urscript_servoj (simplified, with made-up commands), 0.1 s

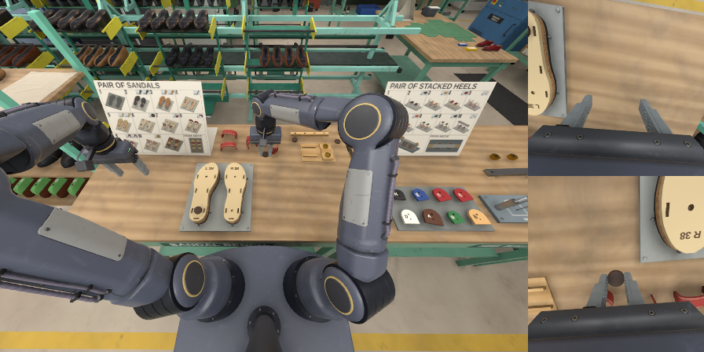R joints -19 49 12 74 -29 70 42, 526 -5 80, 0 0 -100, 1 100 0, 26. L joints 10 9 -18 94 -16 68 -21, 382 439 147, 0 0 -100, -5 100 0, 76. Torso joints 505. Base. Head 0 56. Camera 44 1 626, 56 0 -83, 0 -100 0
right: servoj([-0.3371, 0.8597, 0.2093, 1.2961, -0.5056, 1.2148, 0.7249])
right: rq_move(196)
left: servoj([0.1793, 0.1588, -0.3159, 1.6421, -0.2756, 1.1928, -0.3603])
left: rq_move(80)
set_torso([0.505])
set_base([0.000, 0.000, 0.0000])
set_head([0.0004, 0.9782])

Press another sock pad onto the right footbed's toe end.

right: servoj([-0.4092, 0.8624, 0.2428, 1.3449, -0.5124, 1.2045, 0.8416])
right: rq_move(255)
left: servoj([0.1790, 0.1584, -0.3157, 1.6406, -0.2752, 1.1946, -0.3605])
set_base([0.000, 0.000, -0.0001])
